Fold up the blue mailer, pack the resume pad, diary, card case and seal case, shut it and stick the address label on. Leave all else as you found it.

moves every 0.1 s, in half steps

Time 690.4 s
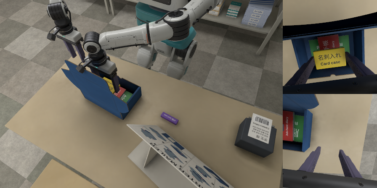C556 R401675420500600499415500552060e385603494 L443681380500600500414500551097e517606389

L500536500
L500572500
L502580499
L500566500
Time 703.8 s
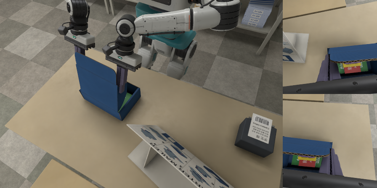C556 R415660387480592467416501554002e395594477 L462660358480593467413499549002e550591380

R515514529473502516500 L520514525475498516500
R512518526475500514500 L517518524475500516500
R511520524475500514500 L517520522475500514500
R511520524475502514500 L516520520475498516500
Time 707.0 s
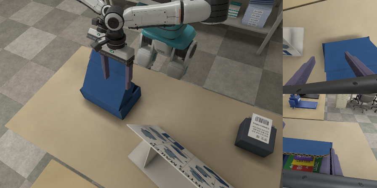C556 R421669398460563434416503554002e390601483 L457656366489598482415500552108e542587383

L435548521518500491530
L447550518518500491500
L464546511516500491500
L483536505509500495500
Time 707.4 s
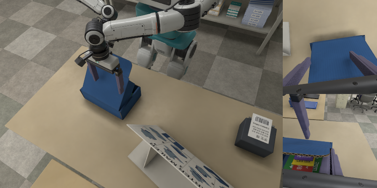C556 R421669398460563434416503554002e390600483 L447667370497600495415500552127e524596387

R500500500498500501516 L496528501
R499500498 L500516500500500500500
hold
hold
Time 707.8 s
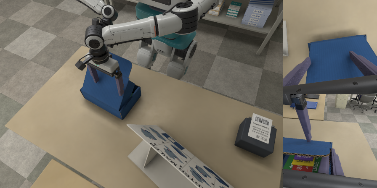C556 R421669398459563434416503554016e390601483 L447669370497600496415500552127e523598387

hold
R500500500500500500500
hold
R499498498
R501494502
R512472521
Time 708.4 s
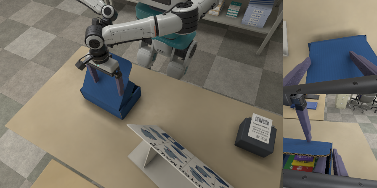C556 R421669397459563433416503554018e390600483 L447669370497600496415500552127e523598387

R521452544 L500500500
R494462550
R462482540501502498522e475486566 L500502500
R455484517511504488500 L498514499
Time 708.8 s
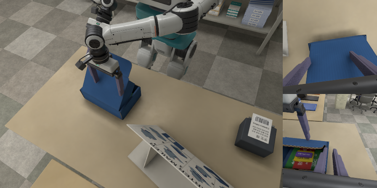C556 R419661407460563434416503554018e387596492 L447669370497600496415500552127e523598387

R470474496521508479500 L499526498
R481466485524510476500 L501538498e496510499
R485466484524512474540 L499544498
R494474493518516476540 L497538497
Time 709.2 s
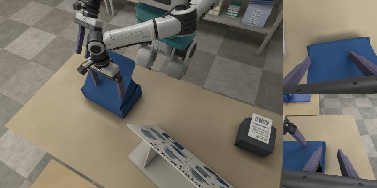C556 R414655405467577446420507560050e387590497 L447675369497600496415500552127e522600387

R504486505514520477539 L499534496
R510492514512522478500 L499532496
R512492519510522478500 L499530496
R509494516511522480500 L499530498
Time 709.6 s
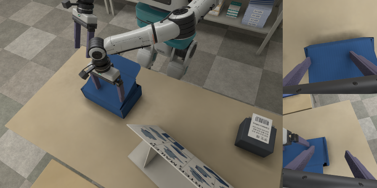C556 R416651408475589461434514574100e388588495 L446681369497600496415500552127e521604387

R505496511511524480528 L499528498499500502472
R506498505505528482500 L500504494503500510500
R506498498500532485500 L499470488506498519500
R510496493497534488500 L497452482507498523500
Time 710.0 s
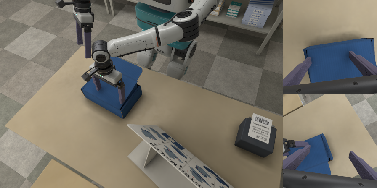C556 R417651409481593469454519586128e389588493 L446681368491600498414493551113e526604384

R516496489497534488500 L494452481509500522467
R519496486497534488500 L483472478507504525500
R523496485497534488500e517486474 L473494472504506528500
R528498481497534488500 L461508466504506528500
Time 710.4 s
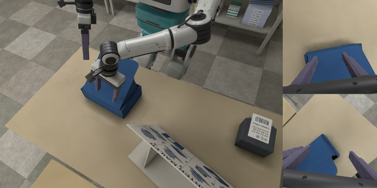C556 R421650406481594472480524595128e392586488 L443675363472596503419474553080e534605380

R533498478495534489500 L453510460503504530500
R536498475497534488500 L449516461503504530500
R540496472497534488500 L452518464503506530500
R543496469497534488500 L461520474502506529500
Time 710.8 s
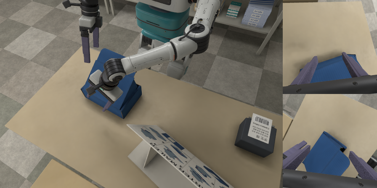C556 R428649402482595474505527596128e398584479 L434677355454588507428458554080e534615380

R546498466495534489500 L476522482502504527500
R548500463495534489500 L490532493501502518500
R551500460497534488500 L501544502
R552500458496534487500 L506556513
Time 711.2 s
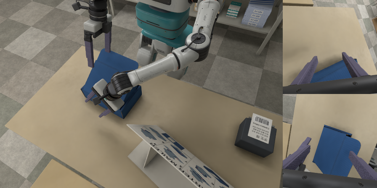C556 R439649394483596476532528590128e406584469 L429684352440580510437446556080e536623380

R548500459495530489500 L511560516
R530498475496518495500 L510540512
R512498490 L502512506
hold
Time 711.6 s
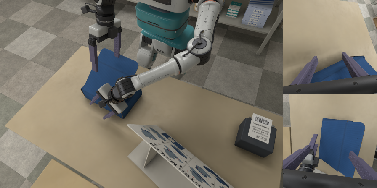C556 R447648387485596477550527582128e413584463 L431694355440580510437446556080e538627379

R498500501 L498500501
hold
hold
R502526506505500496500e498506499 L505500509
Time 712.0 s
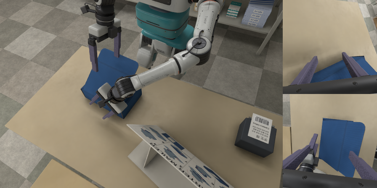C556 R447648387485596477550528582128e412584463 L431694355440580510437446556080e538627380

R505554511510500493500 L509500516
R509568516510500493500 L508500514
R510572520510500493500 L505500509
R514580525 L502500506
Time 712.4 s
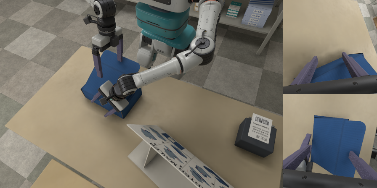C556 R449662390490598484551518584128e411590461 L432694358440580509437446556080e541626379

R514586527502500499500
R514592525502500499500
R511592518
R507570510493500504500
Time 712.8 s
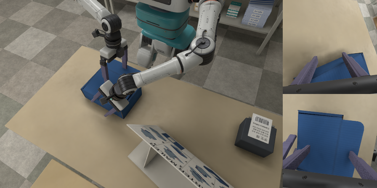C556 R451682395491599486552517584128e409599460 L432694358440580510437446556080e541626379

R504546505482500511500
R499534498475500516500
R492532488473500516500e507494496
R491524482475500516500
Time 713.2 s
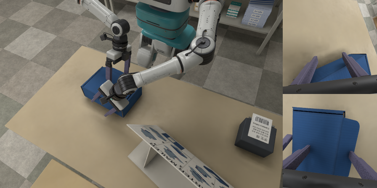C556 R452690395482594470549535580128e410599459 L432694358440580510437446556080e541626379

R492514488481500512500
R505502511495500504500
R516490535509500495500
R526474545518500491500
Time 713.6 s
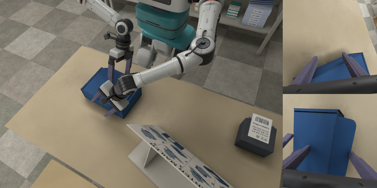C556 R454690398481593468548537579128e410598459 L432694358440580510437446556080e541626379

R525464543521500488500
R516474525514500492500
R504490507
hold
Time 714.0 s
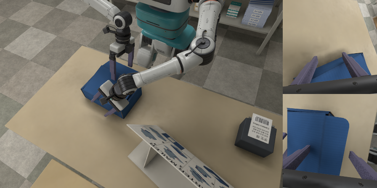C556 R457685404486597478550526582128e408596461 L432694358440580510437446556080e541626379

hold
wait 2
R498500499
hold
hold
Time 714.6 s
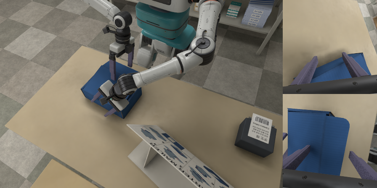C556 R457685404486596477550526582128e408596461 L432694358440580510437446556080e541626379

hold
R494494487502500499500 L501500504
R487490477504500499500 L504500505
R481490472500500500500
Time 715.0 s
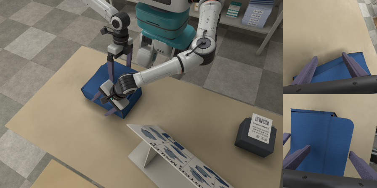C556 R455683401487597479550525583128e409596461 L433694359440580510437446556080e542626378

R480492468495500504492
R480488466488500508500
R479486462484500509480
R477488463486502508500
